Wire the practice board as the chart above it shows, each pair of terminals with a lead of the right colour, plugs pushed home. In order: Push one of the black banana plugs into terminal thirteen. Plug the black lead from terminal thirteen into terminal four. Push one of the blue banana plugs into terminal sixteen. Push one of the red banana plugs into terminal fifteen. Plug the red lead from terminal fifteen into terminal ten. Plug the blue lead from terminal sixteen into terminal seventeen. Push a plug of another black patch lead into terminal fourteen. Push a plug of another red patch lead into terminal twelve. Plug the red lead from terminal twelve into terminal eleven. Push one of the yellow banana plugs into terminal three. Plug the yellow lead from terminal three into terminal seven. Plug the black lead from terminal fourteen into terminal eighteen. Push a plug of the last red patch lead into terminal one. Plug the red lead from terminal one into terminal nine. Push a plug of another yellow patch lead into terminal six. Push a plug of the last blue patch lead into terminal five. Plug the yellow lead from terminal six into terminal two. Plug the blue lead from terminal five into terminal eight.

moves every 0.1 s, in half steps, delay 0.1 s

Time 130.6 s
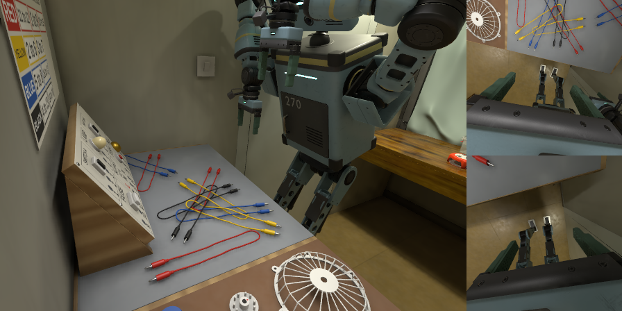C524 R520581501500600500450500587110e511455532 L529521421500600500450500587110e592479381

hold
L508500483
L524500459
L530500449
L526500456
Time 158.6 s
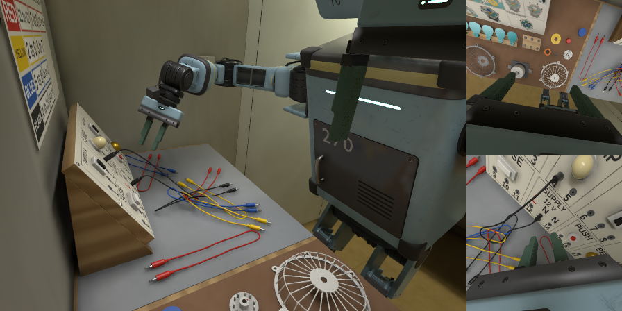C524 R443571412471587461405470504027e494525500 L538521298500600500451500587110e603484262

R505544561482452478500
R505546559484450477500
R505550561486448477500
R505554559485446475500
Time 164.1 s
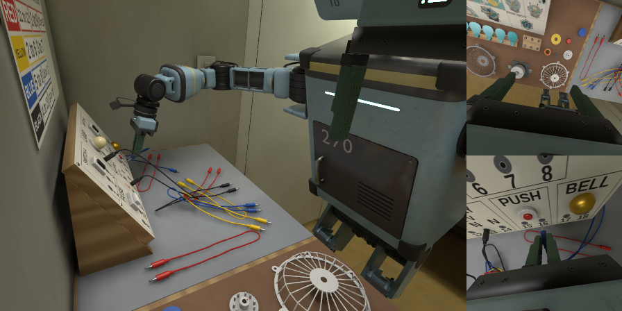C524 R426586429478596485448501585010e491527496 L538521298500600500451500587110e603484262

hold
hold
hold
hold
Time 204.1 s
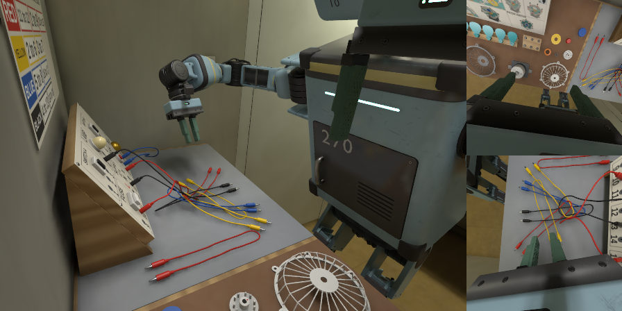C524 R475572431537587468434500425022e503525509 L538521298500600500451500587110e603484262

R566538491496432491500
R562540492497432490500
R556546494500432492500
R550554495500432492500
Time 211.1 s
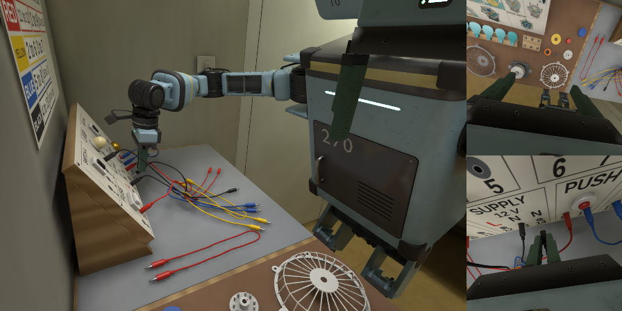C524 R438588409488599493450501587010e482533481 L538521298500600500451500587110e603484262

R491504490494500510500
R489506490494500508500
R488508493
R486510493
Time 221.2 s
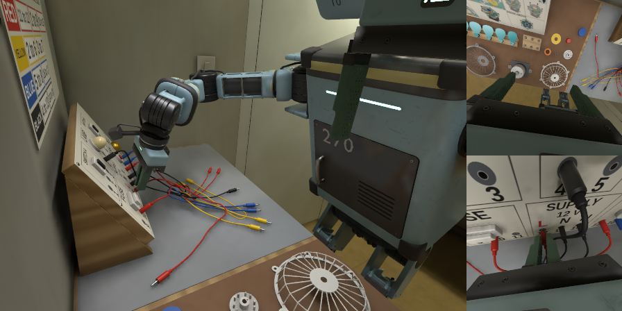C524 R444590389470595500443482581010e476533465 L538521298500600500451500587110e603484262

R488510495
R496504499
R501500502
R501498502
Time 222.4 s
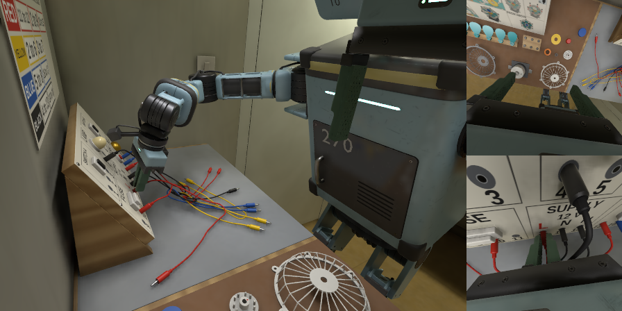C524 R443591388469595499443483580010e476534465 L538521298500600500451500587110e603484262

R501498502500500500507
hold
hold
hold
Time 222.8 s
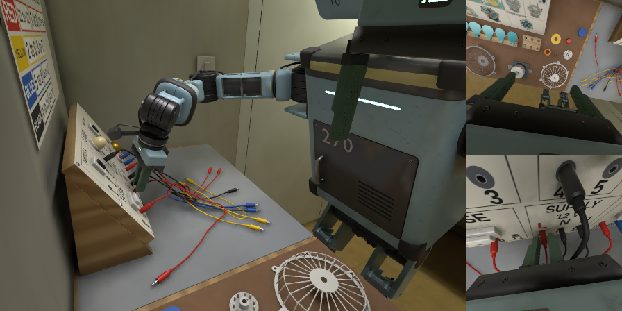C524 R443590389469595499443483581017e477533465 L538521298500600500451500587110e603484262

R506492500
R513480501
R528456495497498503500e498478507
R548434479493494504505e497470505
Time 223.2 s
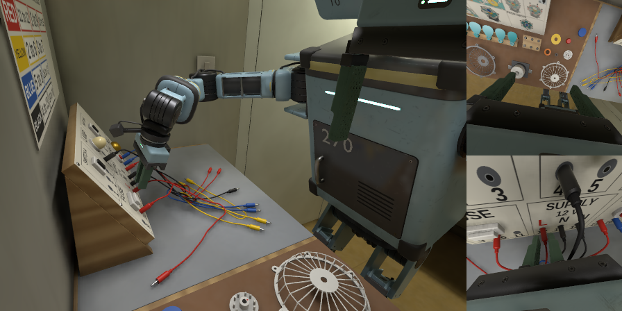C524 R445587389469595499443483581017e477533465 L538521298500600500451500587110e603484262

R562434453489490505500
R564450421484488508500
R562480399480486509500
R553504387480484509500e490514430
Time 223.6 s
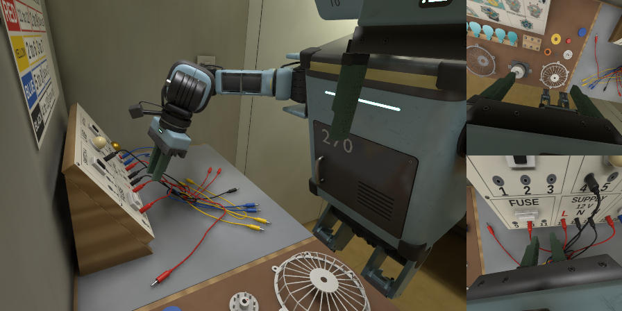C524 R459575376464592486438487577022e475528462 L538521298500600500451500587110e603484262

R546524385480482509500e493522425
R541540388480482509500e500534430
R537560395479482507500e507548438
R531574403477482508500e511556447
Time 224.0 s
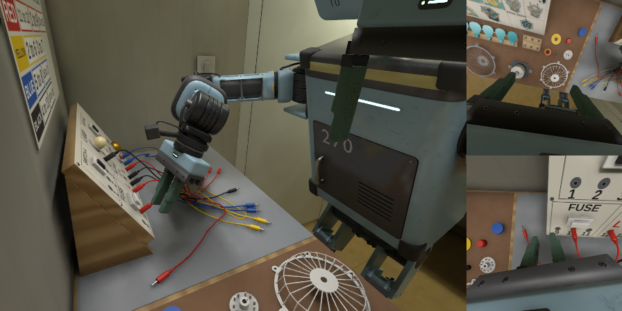C524 R469581351461586468429494570022e474534447 L538521298500600500450500587110e603484262

R521578428481484507500
R511566456485486506500
R505548478488490503500
R502534493494496502500
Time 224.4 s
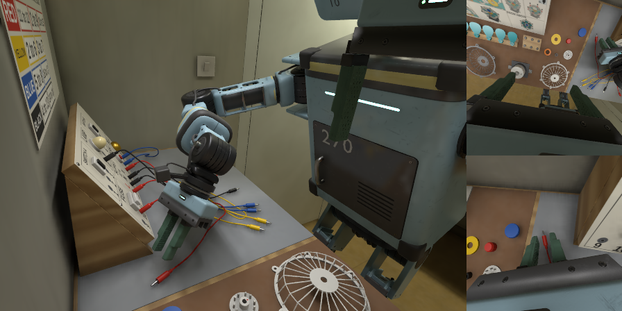C524 R473596337462580453422499562022e476545438 L538521298500600500451500587110e603484262

R498518499
R498510501
hold
hold
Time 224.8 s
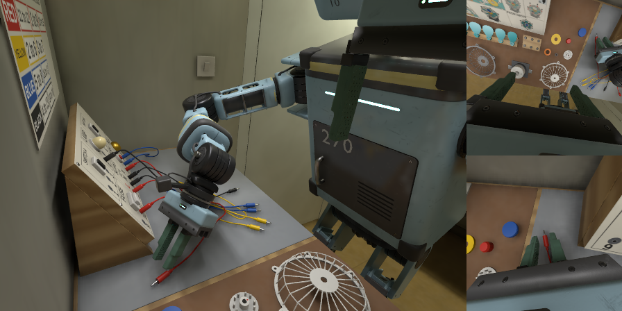C524 R473600337462579452421500562022e477548439 L538521298500600500451500587110e603484262

R500500500
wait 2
R500518500
R501536502
R501540502
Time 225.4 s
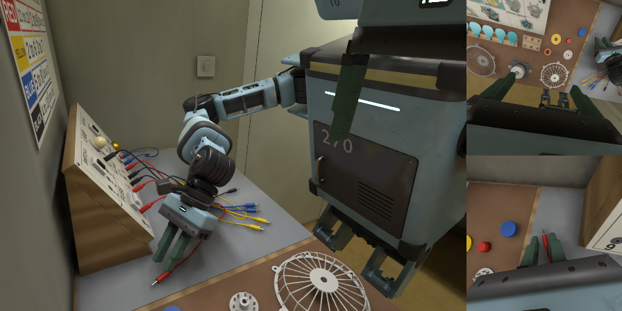C524 R473602337462579452421500562022e478549439 L538521298500600500451500587110e603484262

R500534500e504512499
R502524499e504506499
R500514500e502506499
R500508500e501502502
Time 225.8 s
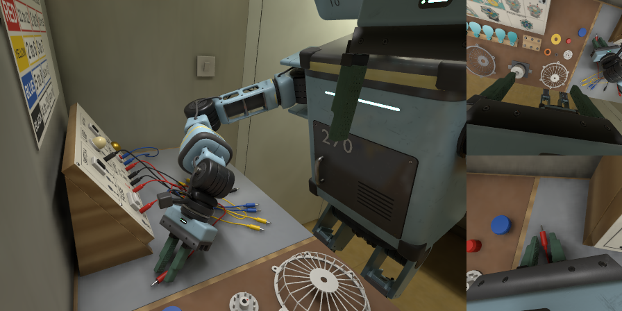C524 R473608337462579452421500562022e479552439 L538521298500600500450500587110e603484262

hold
hold
R501508502500500500478
hold
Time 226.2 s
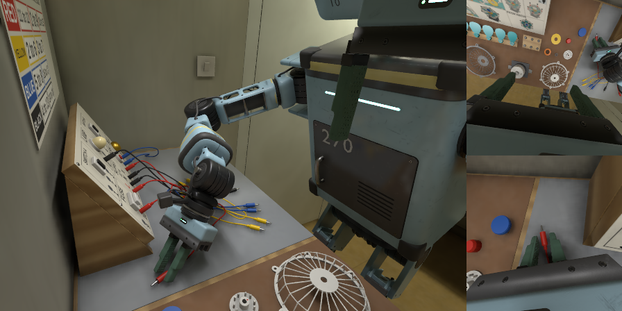C524 R473608337462578451421500562022e479552439 L538521298500600500451500587110e603484262

R497508503
hold
hold
hold
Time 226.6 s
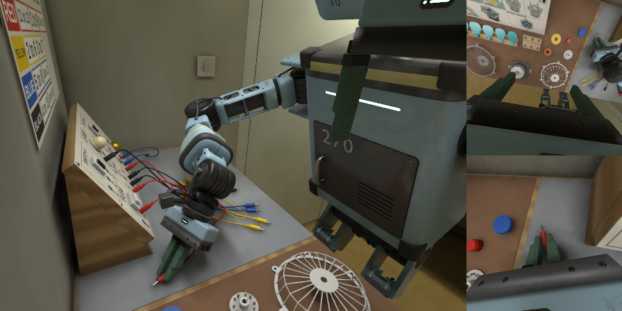C524 R474608337462578450421501562010e479553439 L538521298500600500451500587110e603484262

hold
R495492505
R496474509504502499500
R500438516505504497500
R502414532511508493500
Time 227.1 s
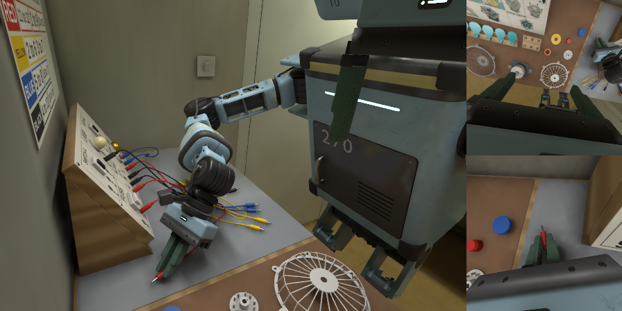C524 R473606338462579452422500562010e478551439 L538521298500600500451500587110e603484262

R499404552515514488500e480436520
R497406567518520483500e482430527
R488414582520520480500
R481426592519520478500
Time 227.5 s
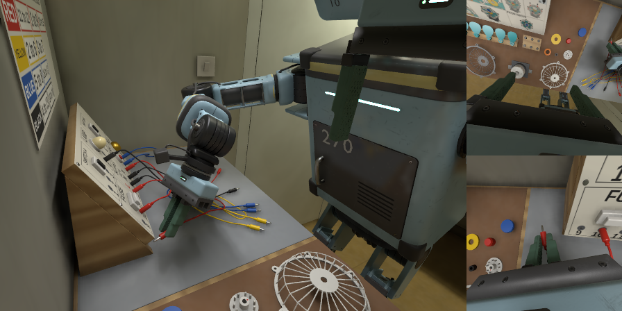C524 R473587348465586463428500569010e475539444 L538521298500600500451500587110e603484262

R469446601519520478500
R455466603517520479500
R441506592517520477500
R437540576517520477500e506502540
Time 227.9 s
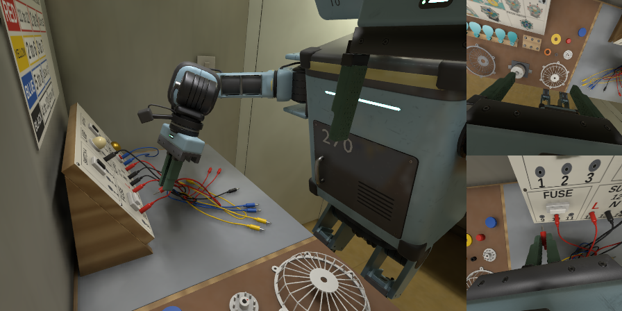C524 R466574369475595480439501579010e475531457 L538521298500600500451500587110e603484262

R451556548513518480500e504510515
R470552520509512485500e501516498
R487540505504506493500
R494528502501504498500
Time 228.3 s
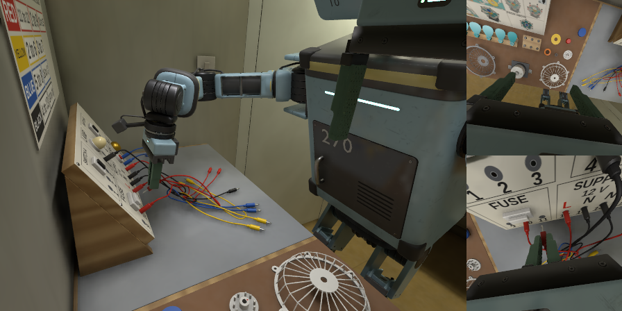C524 R456584380488599491449501586010e475533461 L538521298500600500451500587110e603484262

hold
R500504500
hold
hold
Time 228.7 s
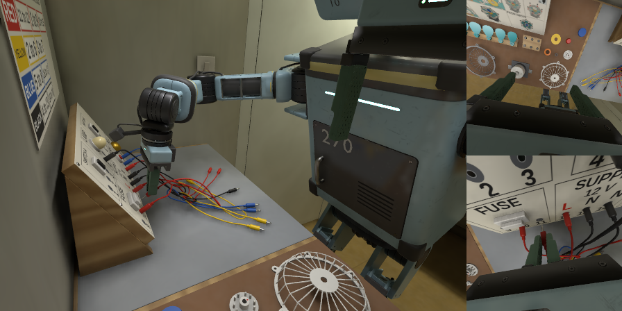C524 R455588380488599492451501587010e476534461 L538521298500600500451500587110e603484262

hold
hold
hold
R494504493500498500500
R489508488501498502500
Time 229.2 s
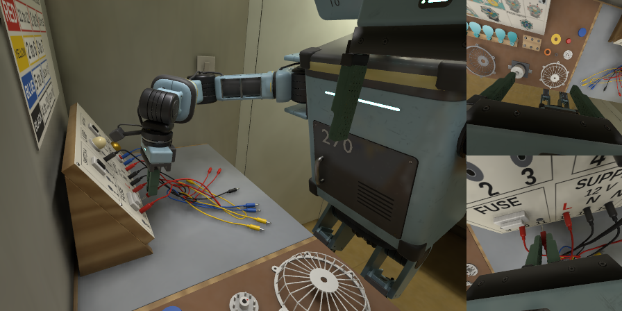C524 R455588380488599492451501587010e476534461 L538521298500600500451500587110e603484262

R487508489
R485508491
R486508493498500501500
R485510491
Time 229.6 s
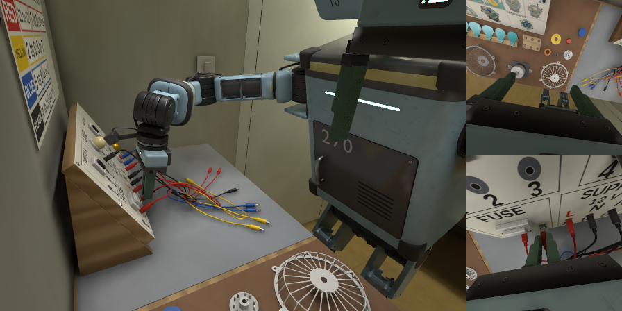C524 R452590378488599492450500587010e475535458 L538521298500600500451500587110e603484262

R483512490
R483514490
R483512492
R490508494
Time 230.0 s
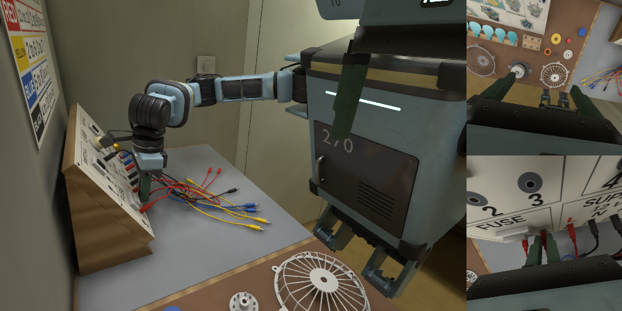C524 R450591377488599492450501587010e475536456 L538521298500600500451500587110e603484262

R495504497
R500500500
R502500499
hold
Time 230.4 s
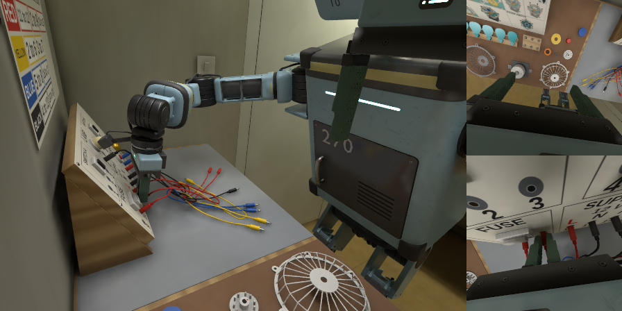C524 R450591377488599492450501587010e475536456 L538521298500600500451500587110e603484262

hold
hold
R502500499500500500510
R502500499500500500507
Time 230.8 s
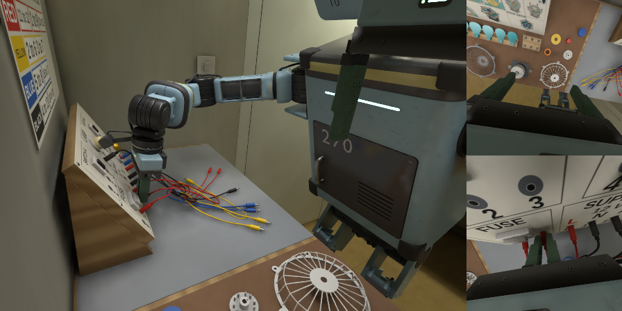C524 R450591377487599492450501587011e475536457 L538521298500600500451500587110e603484262

hold
hold
R501496502
R503484503
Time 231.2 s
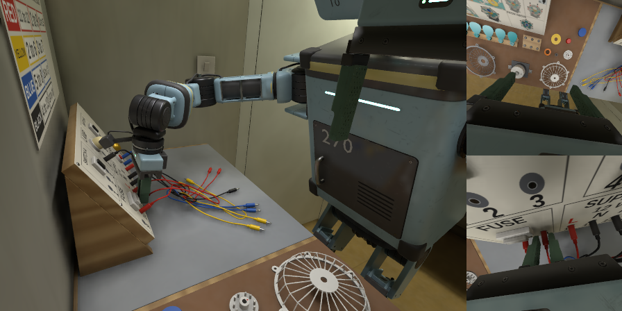C524 R450591377487599492450501587017e475536457 L538521298500600500451500587110e603484262

R508468508
R520442522497512505500
R529420540494526510505e504462548
R534418566494542518500
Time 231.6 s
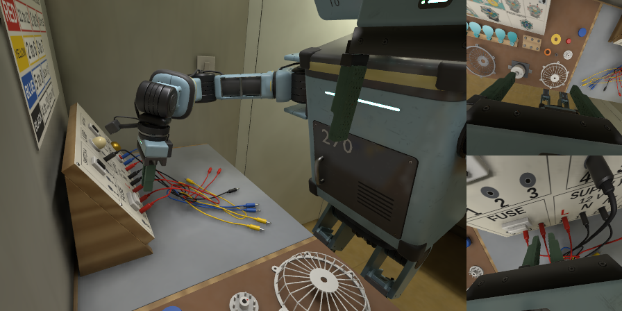C524 R453581380484598491456501590018e475533460 L538521298500600500451500587110e603484262

R535434588493556522500
R532468605494562526500
R528504615498562525500
R523540612502560524500
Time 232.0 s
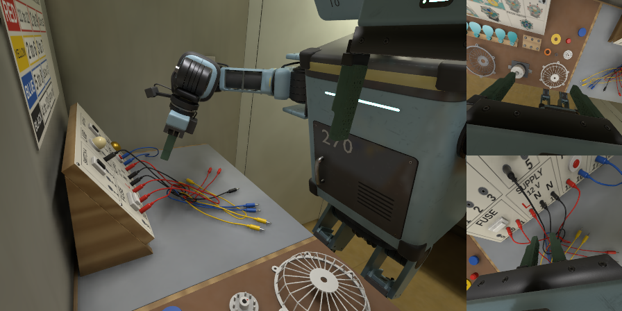C524 R461570400465594497495501600022e479527476 L538521298500600500451500587110e603484262

R517566603505562526500
R513588588507562525500
R510596570510558524500e505542495
R506586546511550520500e493540475
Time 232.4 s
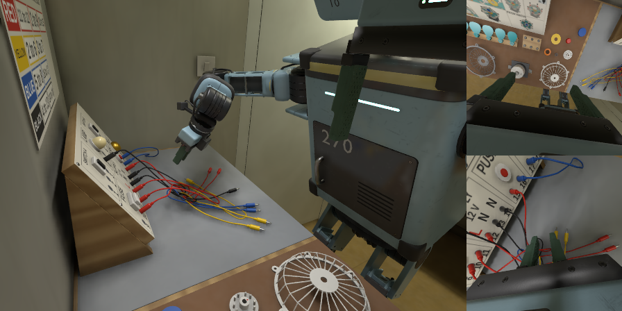C524 R464586421452585521540500592022e485533487 L538521298500600500451500587110e603484262

R502564524508538514500
R503546510506522509500
R501526504503508503500
R501512502500502500500
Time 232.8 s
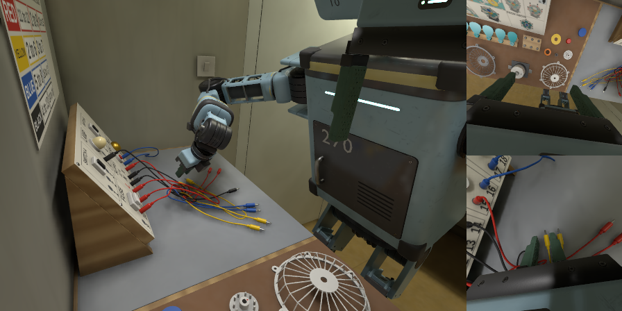C524 R465599426451579537561500580022e484541482 L538521298500600500451500587110e603484262

R500504500
R499502498
hold
hold
hold
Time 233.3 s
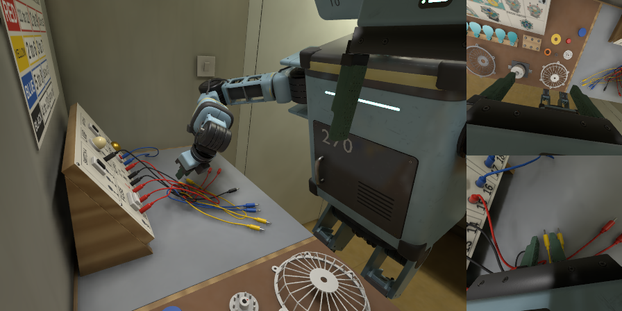C524 R465600426451579537561500579022e484542481 L538521298500600500451500587110e603484262

hold
R504516499494500491500
R506530498487500483500
R502536501490500486500
R501534502
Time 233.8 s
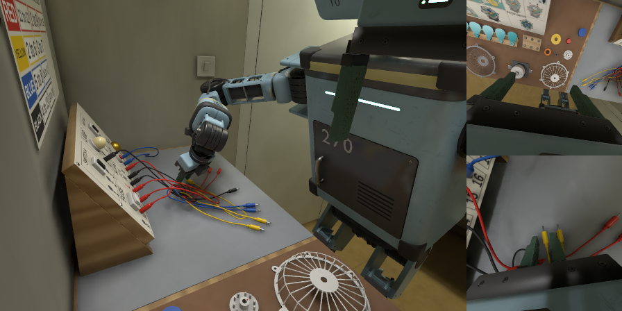C524 R465604426458584533561500579022e485542483 L538521298500600500451500587110e603484262

R500524500
R501514498
R500508500
hold
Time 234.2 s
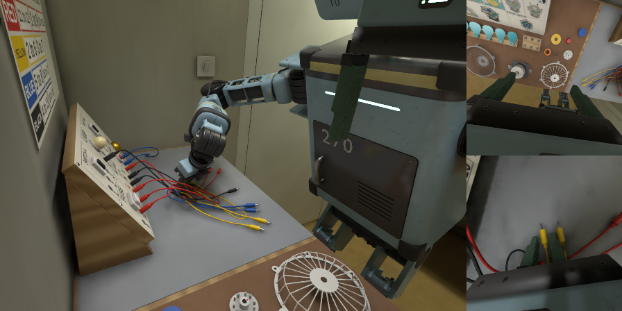C524 R465609426458585532561500579022e486544483 L538521298500600500451500587110e603484262

hold
R499500502500500500478
hold
R500500500
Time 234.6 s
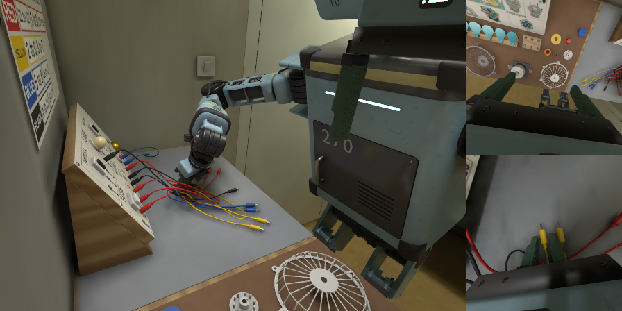C524 R465609426458585532561500579014e486544484 L538521298500600500451500587110e603484262

hold
hold
hold
R500486500
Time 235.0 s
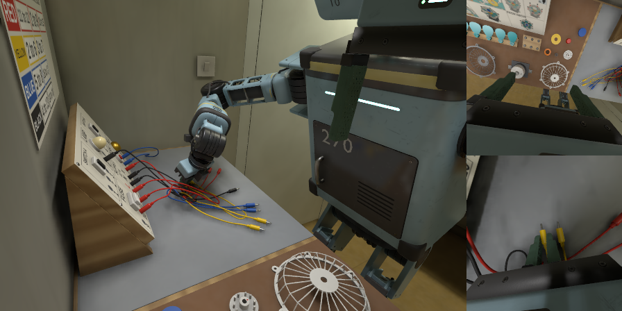C524 R465609426458585532561500579010e486544484 L538521298500600500451500587110e603484262

R499466498500498500500
R497434490497490497500e497466511
R495408481494478493500e498452515
R489394468493466489500e498450515
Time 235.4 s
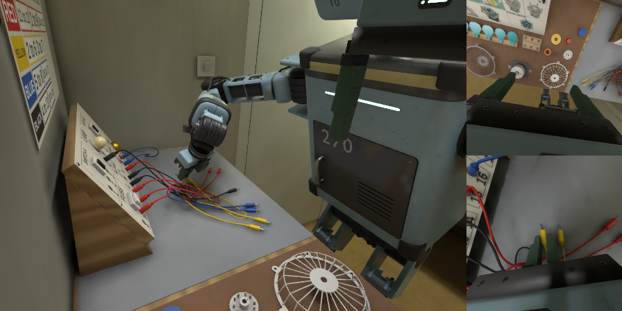C524 R465598424458586528556500583010e486540485 L538521298500600500451500587110e603484262

R486394454494456485500e496452507
R483396442495450483500
R478400433495450483500
R474410424495450483500
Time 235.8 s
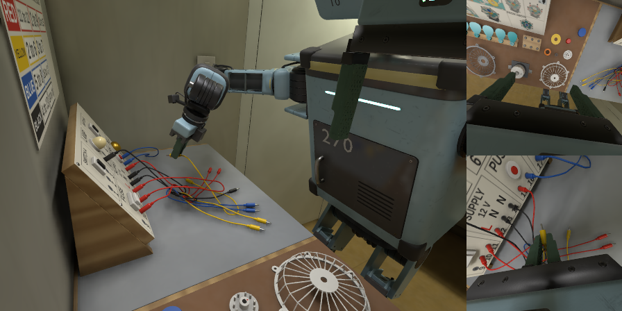C524 R462575414461592510525500597010e485530486 L538521298500600500451500587110e603484262

R468418417497450482500
R462430409499450482500
R458446403502450483500e468476415
R451474399504450482500e471482406
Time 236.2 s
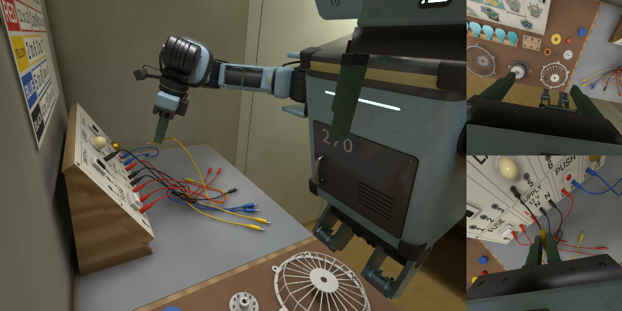C524 R454558395474596496488501599010e479524474 L538521298500600500451500587110e603484262

R447502406504452484500e480494406
R453526432503458489500e488506429
R467540459504468493500
R479538483503482495500
